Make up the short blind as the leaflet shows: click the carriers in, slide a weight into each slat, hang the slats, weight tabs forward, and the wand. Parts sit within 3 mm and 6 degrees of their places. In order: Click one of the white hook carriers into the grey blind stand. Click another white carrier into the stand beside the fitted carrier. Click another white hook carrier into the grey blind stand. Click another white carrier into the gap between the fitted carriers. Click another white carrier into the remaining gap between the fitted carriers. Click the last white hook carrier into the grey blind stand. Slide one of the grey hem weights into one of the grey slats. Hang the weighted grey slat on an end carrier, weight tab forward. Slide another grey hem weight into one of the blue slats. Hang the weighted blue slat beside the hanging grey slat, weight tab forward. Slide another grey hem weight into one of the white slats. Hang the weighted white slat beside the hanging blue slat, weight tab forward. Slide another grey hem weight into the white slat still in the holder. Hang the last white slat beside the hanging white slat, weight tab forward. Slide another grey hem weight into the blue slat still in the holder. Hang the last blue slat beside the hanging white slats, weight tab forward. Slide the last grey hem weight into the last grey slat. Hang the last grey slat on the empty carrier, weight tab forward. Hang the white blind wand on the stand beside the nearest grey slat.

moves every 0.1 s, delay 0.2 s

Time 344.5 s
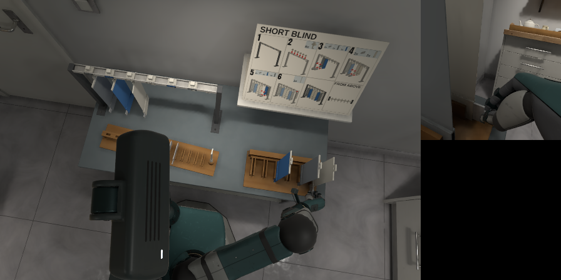C575 R616821276514583553599492487000t516542624i521554625m505553625e559696239

R500500500
Rt504532483i498478488m500486492
Rt501512496i499492497m500495498
Rt500499500i500501500m501501500
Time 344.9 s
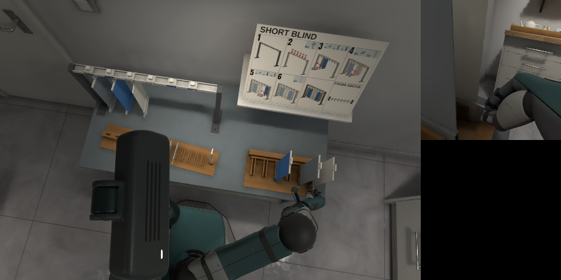C575 R616821277514583554599492487000t516542624i521554625m504553625e559696239

Rt501497500i501503500m503504500
Rt501496499i500505500m501505500
Rt500491499i500508500m501509500
Rt499493500m500505500
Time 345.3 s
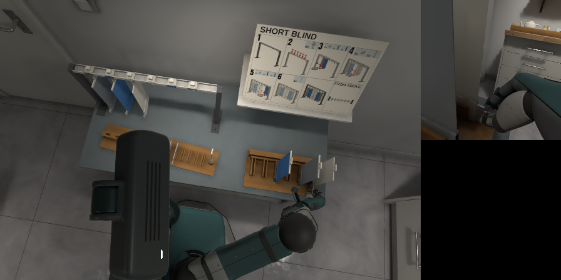C575 R616821277514583554599492487002t516539625i521556625m505556625e559696239

Ri500502500
R500500498t499500500i500499500m499500500
R499500490500502500500t500508498i500495499m499498499
R500501483500503500500t500505500i500496500m499496500
